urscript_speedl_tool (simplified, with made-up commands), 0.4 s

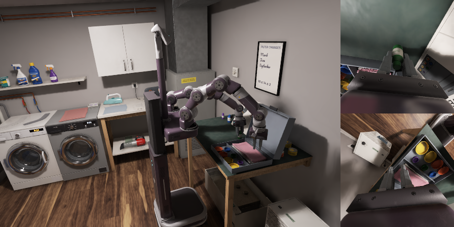R 473 662 1028, 4 100 8, -89 -1 45, 20. L 529 815 1488, 4 98 -17, 97 0 24, 30. Base. Camera 1724, -3 37 93, 100 8 0

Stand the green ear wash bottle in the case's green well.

right: speedl(in_tool([0.000, 0.000, 0.000, 0.00, 0.00, 0.00]), a=5)
right: rq_move(200)
left: speedl(in_tool([-0.014, -0.010, -0.040, 0.01, 0.00, 0.00]), a=5)
left: rq_move(187)
set_base([0.000, 0.000, 0.000])
